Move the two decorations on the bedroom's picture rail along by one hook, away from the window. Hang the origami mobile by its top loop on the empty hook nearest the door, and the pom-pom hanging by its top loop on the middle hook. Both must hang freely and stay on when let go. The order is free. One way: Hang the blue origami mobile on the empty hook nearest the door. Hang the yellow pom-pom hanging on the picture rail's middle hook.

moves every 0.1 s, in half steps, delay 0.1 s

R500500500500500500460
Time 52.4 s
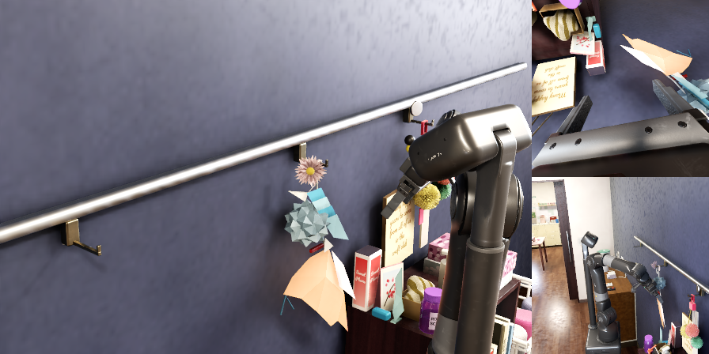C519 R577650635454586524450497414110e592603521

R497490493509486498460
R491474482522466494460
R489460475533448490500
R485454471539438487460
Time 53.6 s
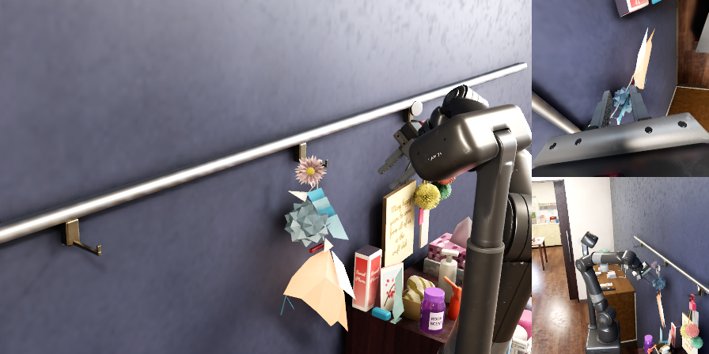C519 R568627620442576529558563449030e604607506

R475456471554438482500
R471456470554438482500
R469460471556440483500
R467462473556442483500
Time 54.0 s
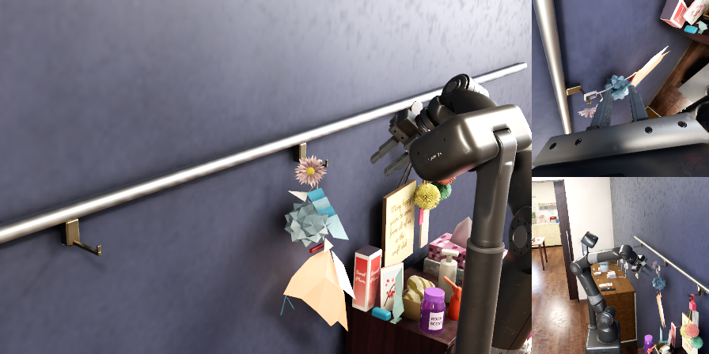C519 R562617614438572531577563509030e612610502

R464462475557442481500
R460466478559442481500
R455472479561444481500
R452476483561446481500
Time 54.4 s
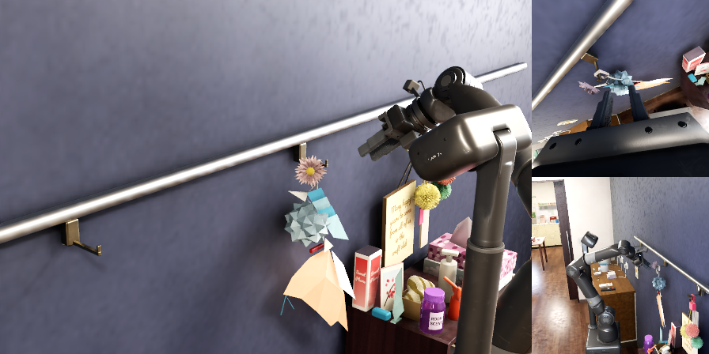C519 R554610608433566534568536565030e622613502

R454484487554452482500
R459490492545462487500
R472496497531474490500
R488498500
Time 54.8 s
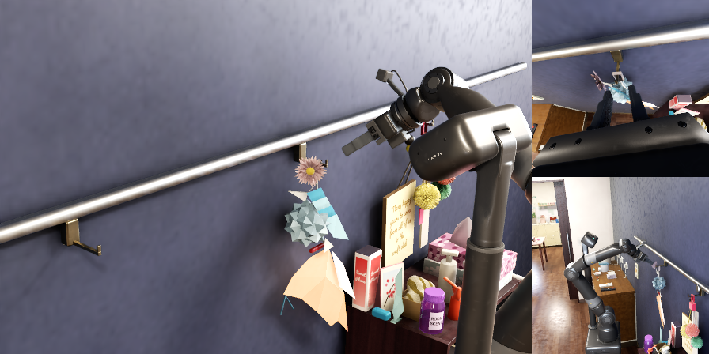C519 R544607606429561535543499590030e629614505

hold
hold
hold
R487510506500500502500
R473522511497500504500
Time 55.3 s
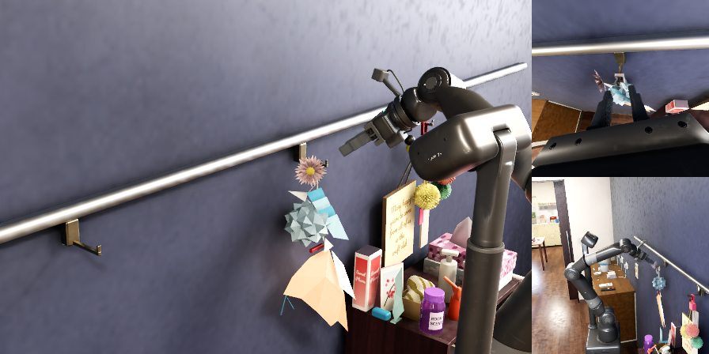C519 R544607606429561535541496591030e630614506

R462534519495500503500
R457538520495500503500
R459536521
R464530517500500502500
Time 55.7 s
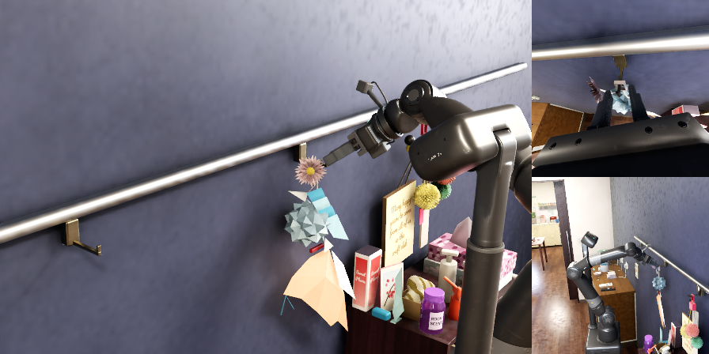C519 R535614610428561533541499591030e628612509

R471522513
R478518510500500500497
R486512507500500500496
R493506503
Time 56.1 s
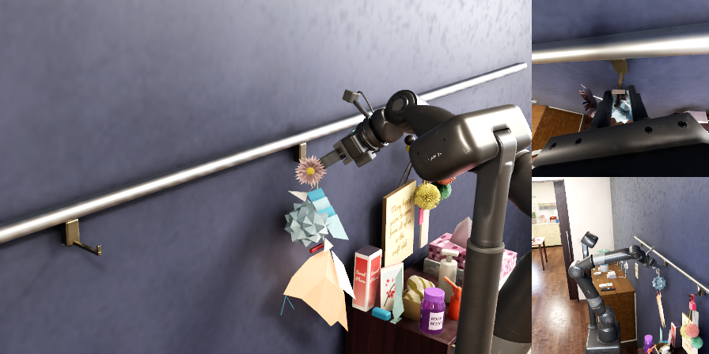C519 R529619613427560533541499591030e626611512

hold
R498500500500500500497
hold
R500500500500500500497
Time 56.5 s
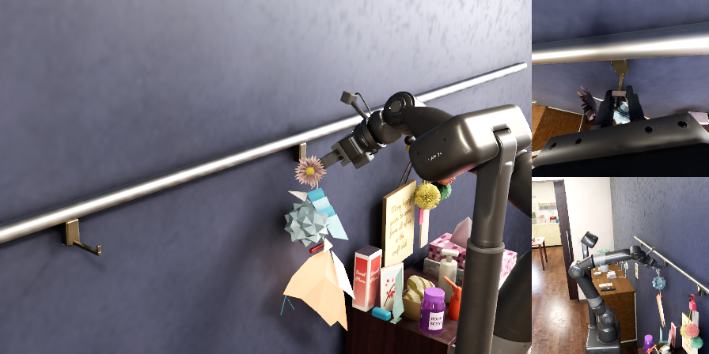C519 R529620613427560533541500591023e626610512

hold
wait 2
Re522504514
Re537508528
Re541508532
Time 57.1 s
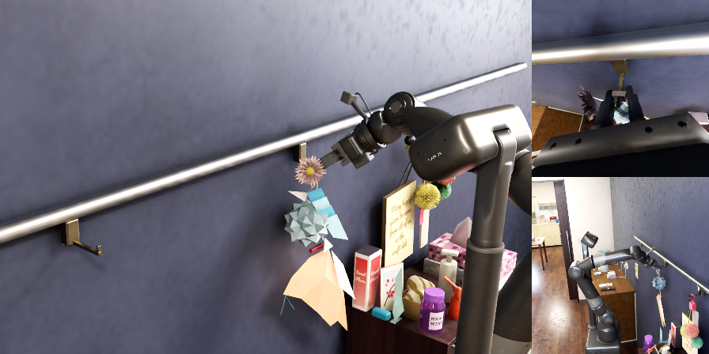C519 R529620613427560533541499591022e627611514

Re538508534
R502500502e538510534
Re536510536
Re535512538
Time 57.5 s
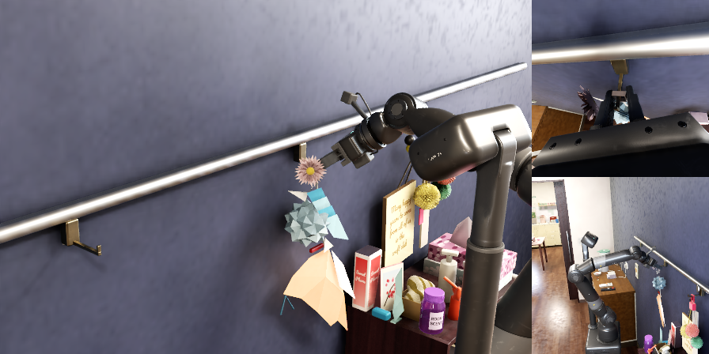C519 R529620613427560533541499591022e636613521

Re535512539
Re533514539
Re531514541
Re530516543
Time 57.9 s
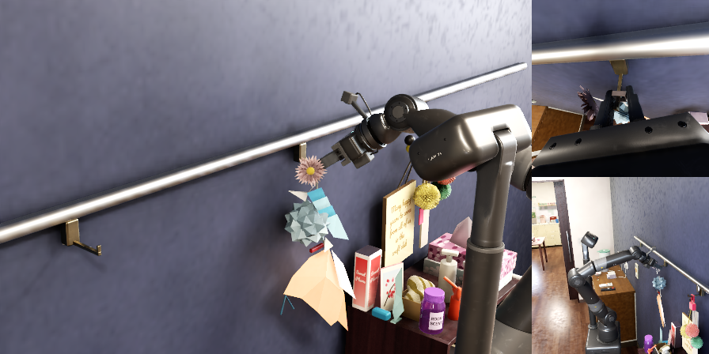C519 R529620613427560533541499591022e643615529

Re530516547
Re528518546
R502500500e525518548
Re525520550
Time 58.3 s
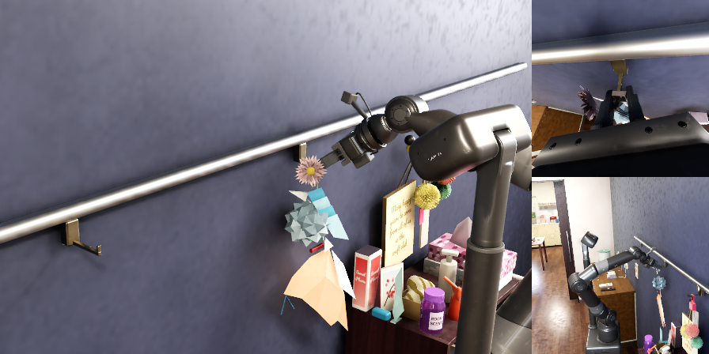C519 R529620613427560533541499591022e649619539

Re522520553
Re518520552
R502490498e511514537
R507478495e503504515
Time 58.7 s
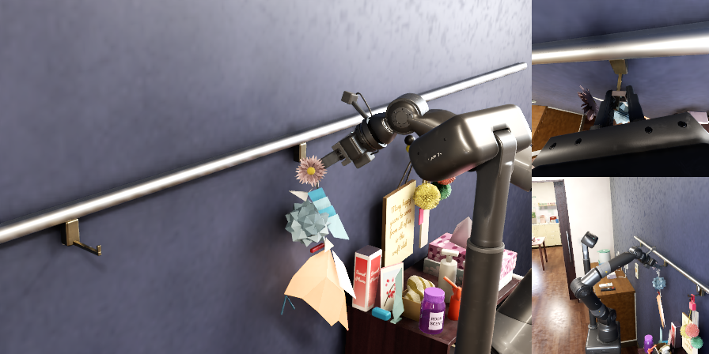C519 R529619613427560533541499591022e654623550

R517476487e507504495
R527486477e519512487
R532494472e525518485
R530498471e526518483
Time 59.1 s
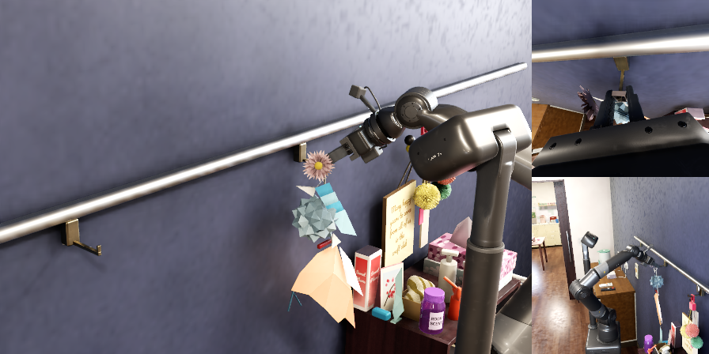C519 R533616609427560533541499591022e656625551

R523500456e523516478
R517500436e522516472
R497500412e513508464
R472498393e499496461
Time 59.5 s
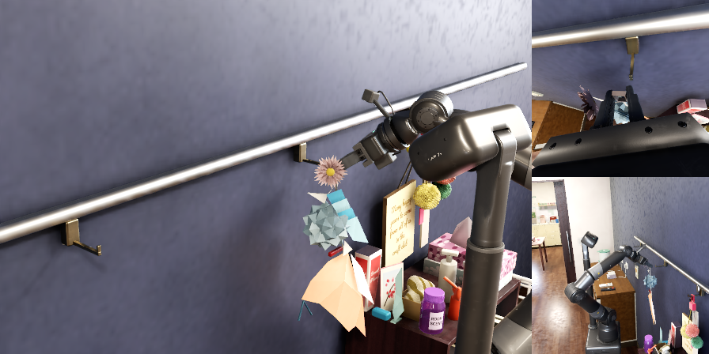C519 R538616598427560533541499591022e662629546

R447500384e483482464
R433500385e468472467
R424500389500500500500e457466469
R417498394e449462472
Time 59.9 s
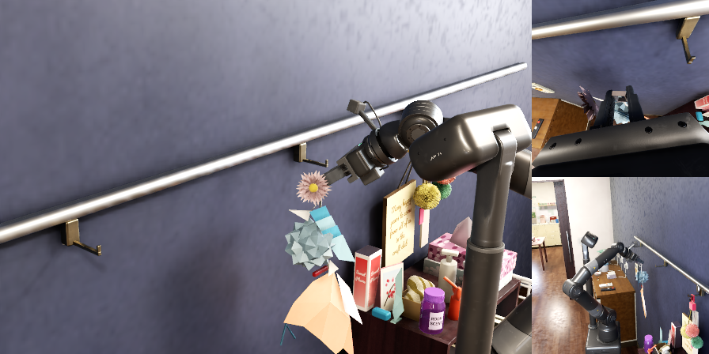C519 R526616573427560534541499591022e659626538

R415498396e442460474
R415498396e435460477
R414500398e431460478
R412500397e425462479
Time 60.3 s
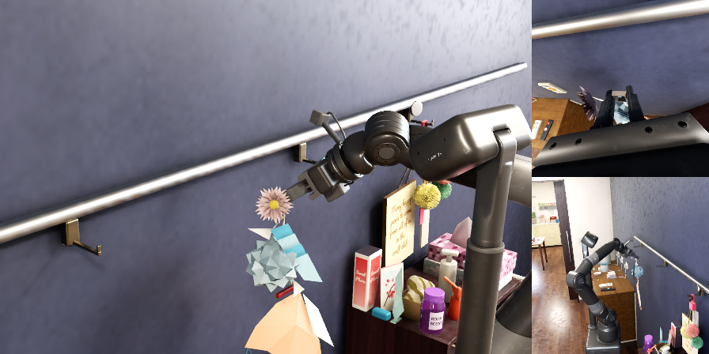C519 R507615550428560534542499591022e646617531

R412500397e417460496
R414498398e408460525
R414498398e396460533
R414498398e385466526
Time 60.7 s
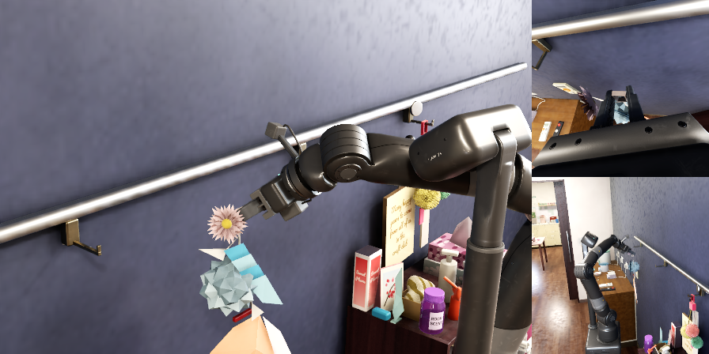C519 R488615527428560534541499591022e628608531

R412500399e377472513
R409500401
R408500409
R407498414
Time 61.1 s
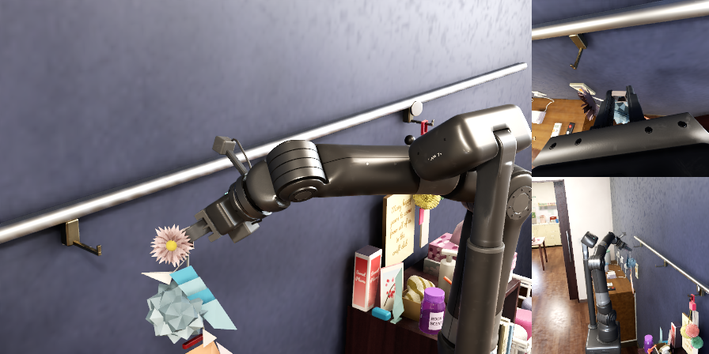C519 R469616505428560534541499591022e601602534

R415500432
R428500453
R445498479
R458500496
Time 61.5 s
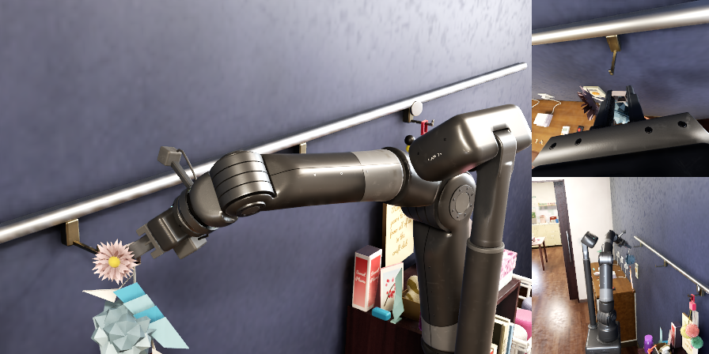C519 R452616492428560533541499591022e575603531

R477500504
R491500502
hold
hold
R487498506
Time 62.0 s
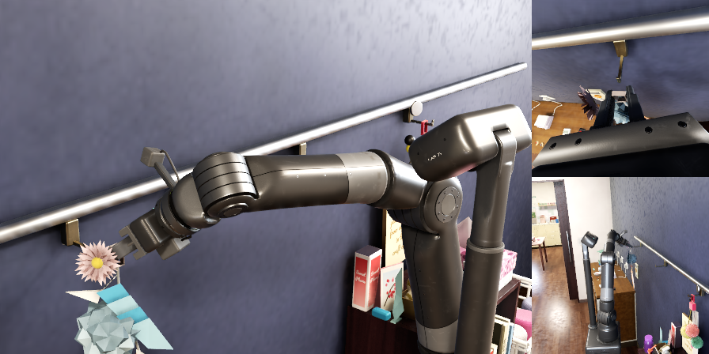C519 R447616492427560533541499591022e569604530

R474498509
R469498514
R470496517
R469498520
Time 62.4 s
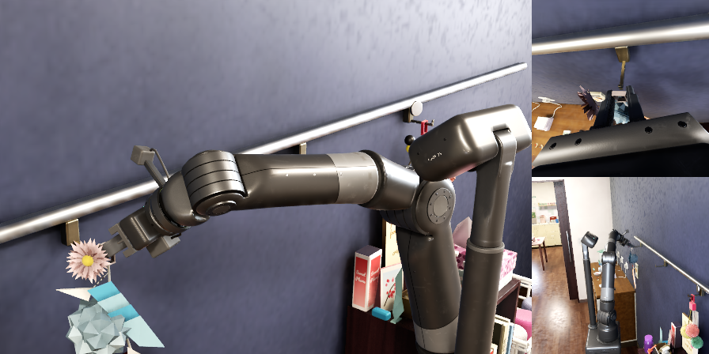C519 R443615494427560533541499591022e566605530

R471502521
R480506517
R487514512
R493518505
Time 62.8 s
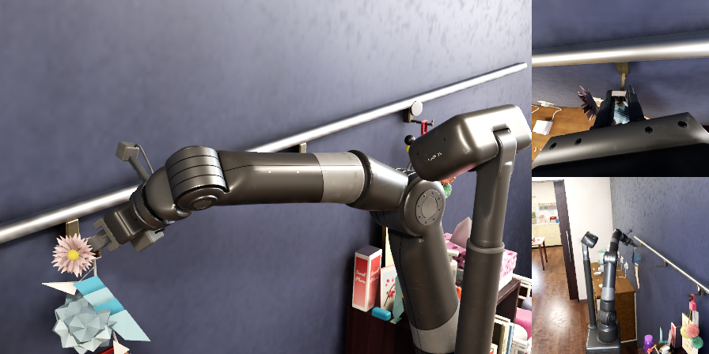C519 R437616498427560533541499591022e562606530

R498518502
R500510500
hold
R500500500
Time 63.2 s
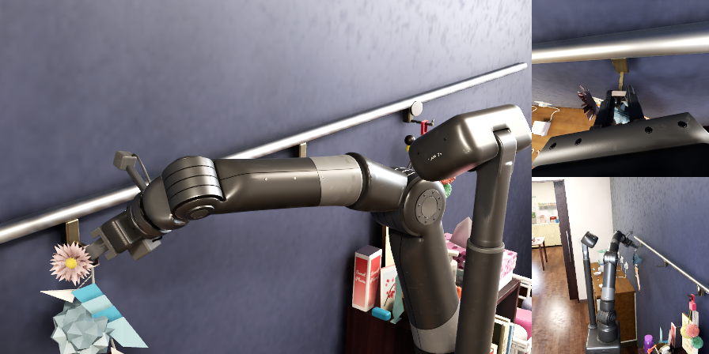C519 R436619499427560533541499591022e563606531

hold
R502500500498502500507
hold
R500498500500500500500
hold
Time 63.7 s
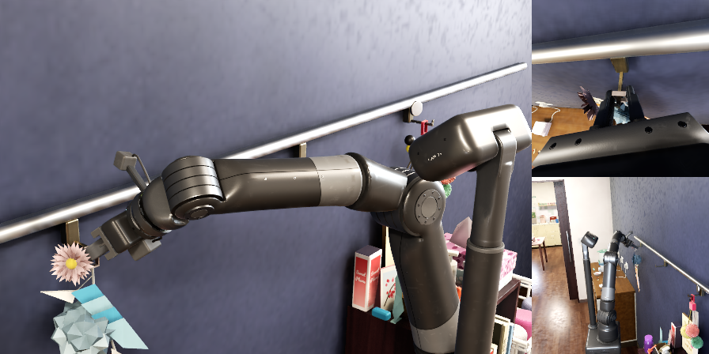C519 R436620499428560533542500591028e563606531

hold
hold
hold
hold
R513488494
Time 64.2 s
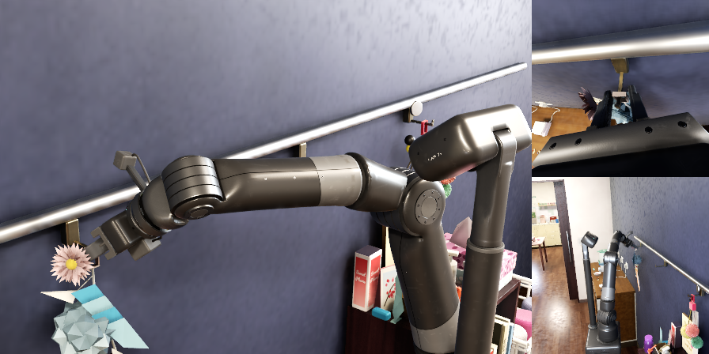C519 R436619499427560533541499591029e563606531

R529476485
R547464479
R555460478
R562464486
